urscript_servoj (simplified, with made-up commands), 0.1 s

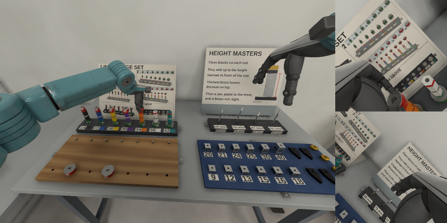R joints 96 55 -41 113 74 -111 46, 480 -291 303, 0 0 -100, 100 0 0, 96, tips 15 -12 123, 21 106 124, 4 106 125. L joints 101 17 -89 62 65 -64 45, 696 100 112, 1 0 -100, -100 10 -1, 17, tips 15 -23 124, 16 -66 125, 7 -45 63. Torso joints 260. Base. Camera 174 -4 462, 81 -4 -59, -5 -100 0
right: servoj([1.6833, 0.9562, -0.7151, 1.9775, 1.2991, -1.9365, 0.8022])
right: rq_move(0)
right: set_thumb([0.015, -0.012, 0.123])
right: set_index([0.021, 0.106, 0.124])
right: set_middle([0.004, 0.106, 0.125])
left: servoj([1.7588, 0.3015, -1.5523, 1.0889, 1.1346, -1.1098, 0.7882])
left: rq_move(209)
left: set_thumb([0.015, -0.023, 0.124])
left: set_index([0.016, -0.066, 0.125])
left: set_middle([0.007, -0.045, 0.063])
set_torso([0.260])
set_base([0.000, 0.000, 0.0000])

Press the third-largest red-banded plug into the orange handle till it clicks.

right: servoj([1.6838, 0.9542, -0.7165, 1.9739, 1.2971, -1.9361, 0.8003])
left: servoj([1.7387, 0.3010, -1.5572, 1.0842, 1.1228, -1.0943, 0.7916])
left: rq_move(250)
left: set_thumb([0.017, -0.044, 0.119])
left: set_index([0.018, -0.047, 0.119])
